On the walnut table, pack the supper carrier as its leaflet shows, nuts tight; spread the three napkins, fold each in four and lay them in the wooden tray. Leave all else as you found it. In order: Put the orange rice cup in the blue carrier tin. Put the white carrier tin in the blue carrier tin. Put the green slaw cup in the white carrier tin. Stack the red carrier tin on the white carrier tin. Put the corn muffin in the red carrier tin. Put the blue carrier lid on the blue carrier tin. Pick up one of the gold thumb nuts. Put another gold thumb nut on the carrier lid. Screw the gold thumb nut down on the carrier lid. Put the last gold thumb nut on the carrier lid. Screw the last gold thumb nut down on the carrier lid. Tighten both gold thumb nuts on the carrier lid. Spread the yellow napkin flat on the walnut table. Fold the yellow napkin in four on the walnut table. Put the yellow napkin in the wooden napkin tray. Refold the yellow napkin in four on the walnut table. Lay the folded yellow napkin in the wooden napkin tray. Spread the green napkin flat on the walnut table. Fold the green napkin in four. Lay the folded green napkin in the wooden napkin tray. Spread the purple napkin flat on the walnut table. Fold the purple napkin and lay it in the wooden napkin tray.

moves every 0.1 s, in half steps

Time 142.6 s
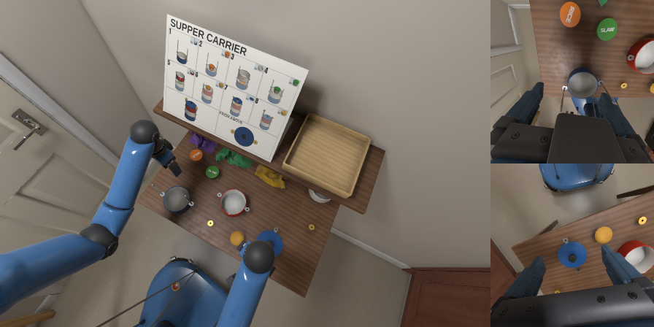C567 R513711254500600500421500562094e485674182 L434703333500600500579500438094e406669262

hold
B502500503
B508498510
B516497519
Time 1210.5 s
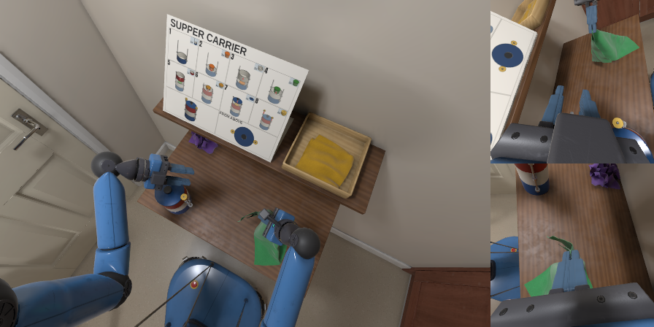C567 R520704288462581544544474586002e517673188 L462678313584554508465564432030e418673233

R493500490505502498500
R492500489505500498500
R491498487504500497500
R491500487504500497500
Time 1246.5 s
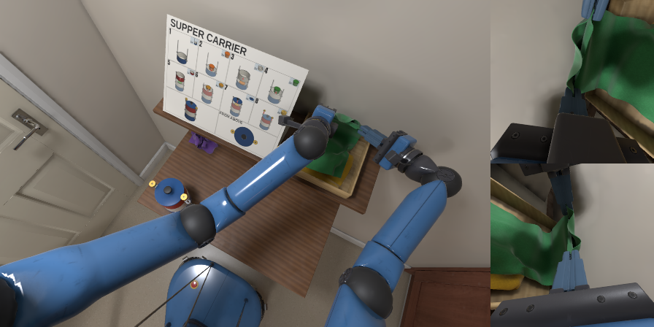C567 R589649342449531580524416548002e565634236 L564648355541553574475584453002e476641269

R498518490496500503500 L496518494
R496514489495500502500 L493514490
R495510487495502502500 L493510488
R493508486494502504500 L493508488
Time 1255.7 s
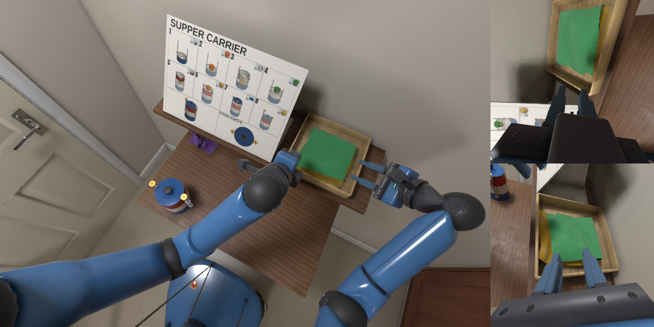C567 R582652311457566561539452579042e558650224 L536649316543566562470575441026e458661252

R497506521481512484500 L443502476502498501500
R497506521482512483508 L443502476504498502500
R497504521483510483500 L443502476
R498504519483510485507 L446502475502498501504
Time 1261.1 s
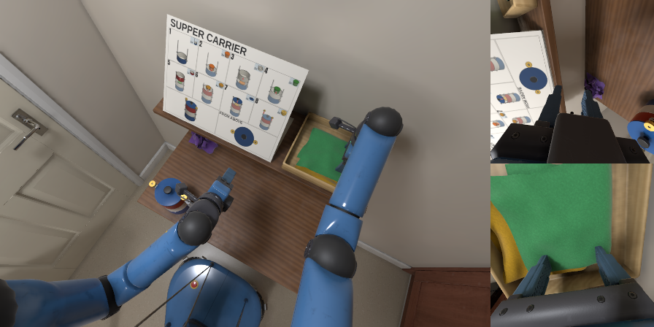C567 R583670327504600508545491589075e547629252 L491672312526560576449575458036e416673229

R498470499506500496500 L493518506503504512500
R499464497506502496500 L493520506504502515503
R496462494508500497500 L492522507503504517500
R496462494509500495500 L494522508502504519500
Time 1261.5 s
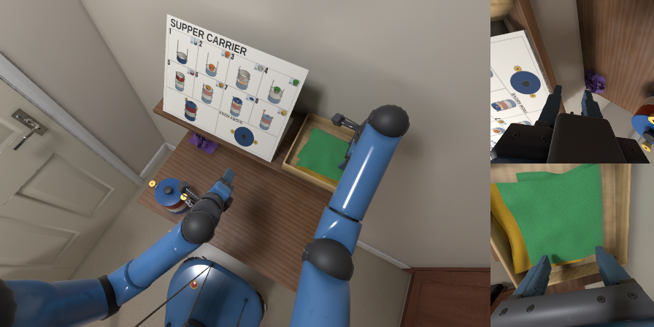C567 R583663327506599513545485588075e547632251 L490676313522560577441571461036e416673229

R494466489511500496500 L494522508502504519500
R490470484514498498494 L494524508503504517505
R485474475516498499500 L492524507503504517500
R479478468519498498493 L492522507503504517500
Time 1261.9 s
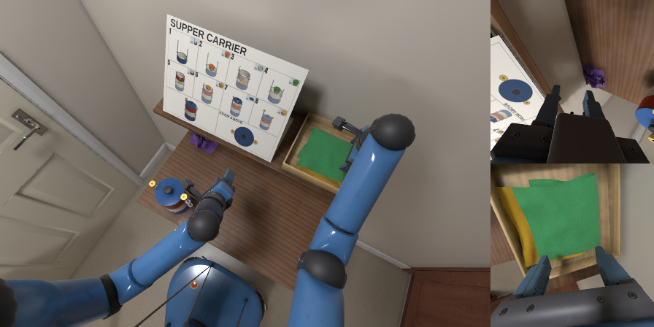C567 R580656323509597524544475586075e545638246 L489682315515561577431562464041e416673229

R474482461522496499500 L492522507503504517500
R471484458524496500493 L492524507503504517500
R472484456522496499500 L492522507503504517500
R474486457522496501493 L492522507503504517503
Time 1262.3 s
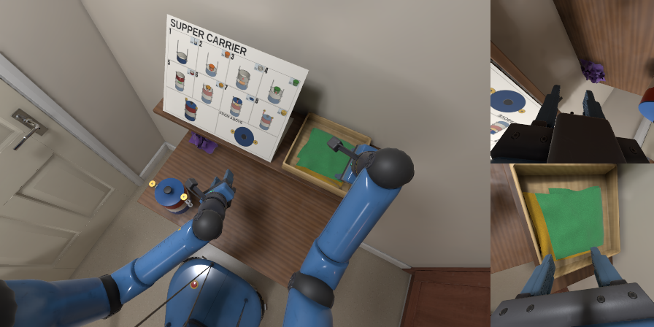C567 R574652313509590543541458581055e542650235 L487687318509561579421552468041e417673230

R473492459522498504500 L493524510503504517500
R471496458522500506496 L491524514501504516500
R472502456520502509500 L490526517500502515500
R470508455518502513496 L488526521499502513500
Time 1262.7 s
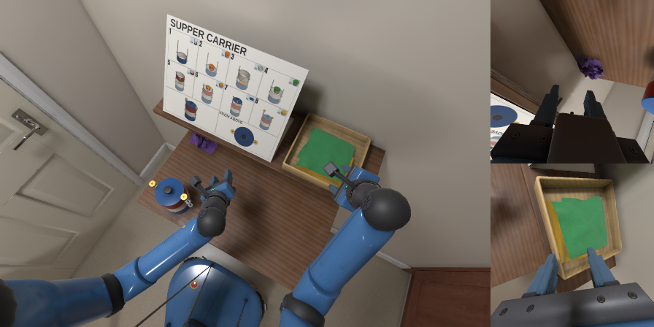C567 R568652303504582557544447573046e538659223 L485693321504561579414543471044e418673230

R469512457519504516500 L488528525499502513500
R471514458518506517496 L487530527497502512500
R469516457517504517500 L487530527498502510500
R469516457517504517495 L485530526498502510503
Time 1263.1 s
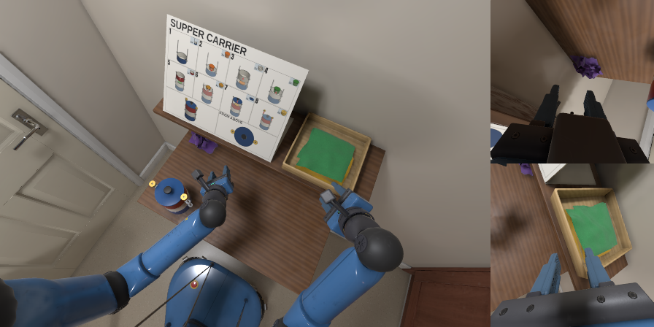C567 R561655293497574568553444564037e532667209 L482700327500563578411534471044e420673232

R469516457518504517500 L485528526498502510500
R469518457518504519497 L485528526498502510500
R469522461515504520500 L487530527497502512500
R471526469511504523500 L487530527497502512500
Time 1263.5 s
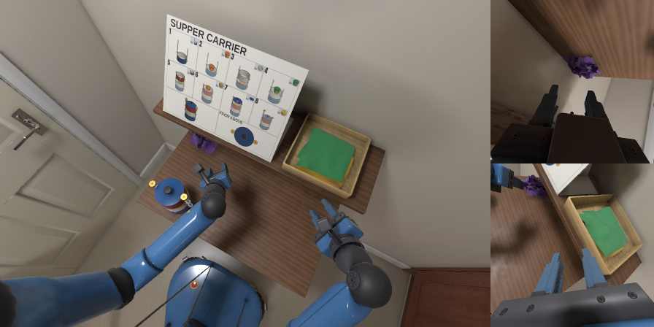C567 R555658285490565576562445556034e523672193 L479706332496565576408527472047e422673234

R474532475506502525500 L487528527496502509500
R476538480503500526500 L486530529496500509500
R477542487502498529500 L486530529497500512500
R478544490501498531497 L487528527498502510500
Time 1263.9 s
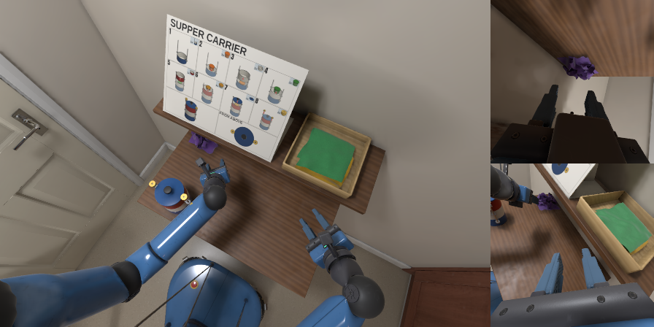C567 R549668281476558578574459554034e517673184 L476713340491566574406518472047e426672238

R478544490499498530500 L487530527498502510500
R478542490499498530500 L485530528497502512503
R476542489499498530500 L485528526497502512500
R476544489499498530500 L485528526498502510500
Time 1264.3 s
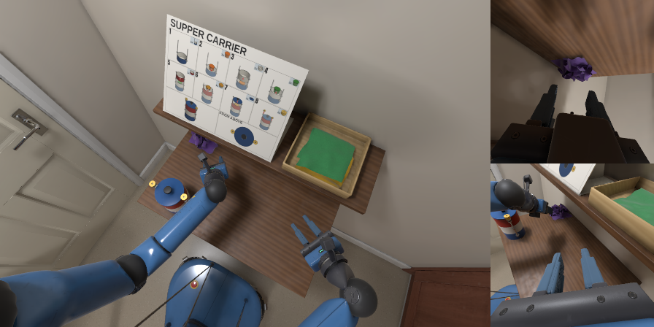C567 R544677278462551577581478555031e513673180 L473720346486567573404509473050e429672242

R478542490499498530500 L487528527498502510500
R479540492498498528500 L488528525498502510500
R483534494498498523500 L490524522498502508500
R487526494500498520500 L492518516497500505500
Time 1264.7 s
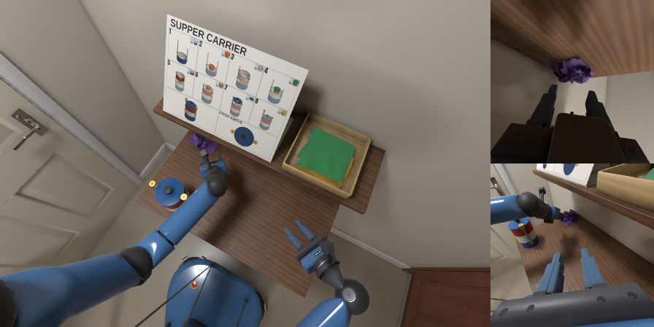C567 R540685277451543576583495556031e511673178 L470726351483567572403502475050e432671247

R492516494500498513500 L495510511498500504500
R495510496498498508500 L497506507
R496504498 L496502503499500502500
L498500499
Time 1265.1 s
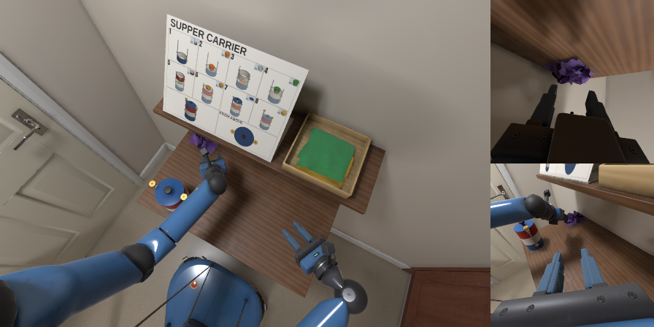C567 R539687276448541575582500557031e511673178 L470727352481567571403500474050e433670249

hold
R500500500
L500502500
R500510500e498510499 L500510500e500510500
R500526500e498526499 L500526500e498528499
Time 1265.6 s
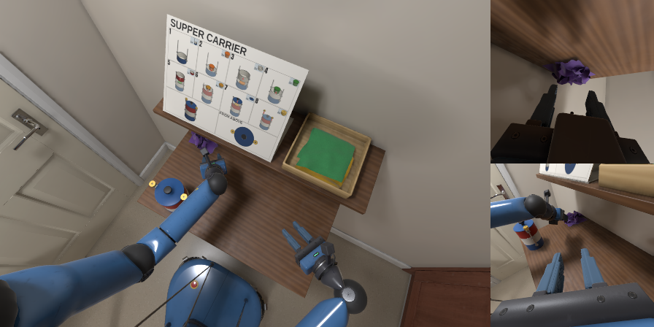C567 R539688276448541575582500557031e511674178 L470728352481568571403500475050e433671249

R500540500e498540499 L500540500e498540499
R500544500e498542499 L500544500e500544500
R500542500e498542499 L500542500e500542500
R500532500e498538499 L500532500e499538497
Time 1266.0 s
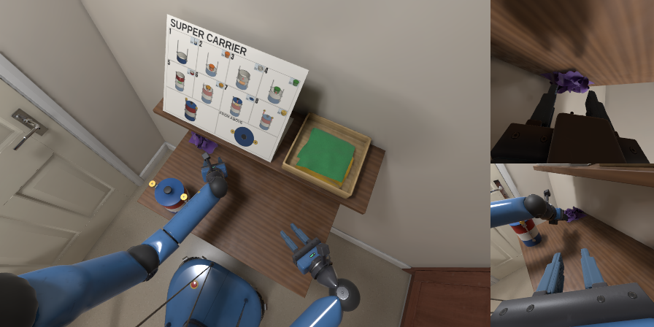C567 R539698276448541575582500557031e511683178 L470738352481568571403500474050e433680249

R500516500e498522499 L500516500e499522497
hold
hold
hold
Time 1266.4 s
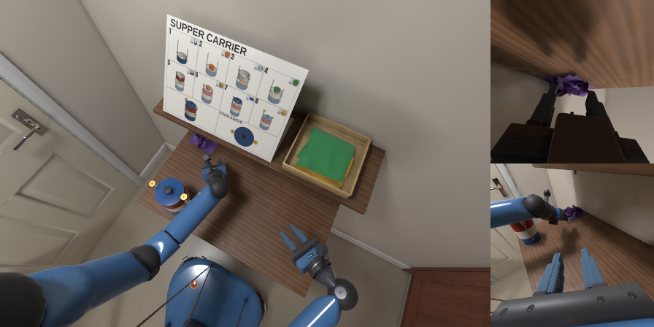C567 R539700276448541575582499557031e511685178 L470740352481568571403500475050e433682249

hold
L499502502
L499502506498502499500
L497504512496502498500
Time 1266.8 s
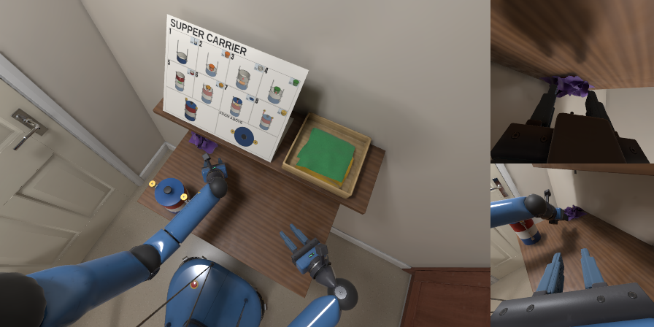C567 R539700276448541575582500557031e511685178 L470740353482568571403500475050e433682250

L494508517494502499497
L494510522492502498500
L494512526492504498500
L493512525492504498500
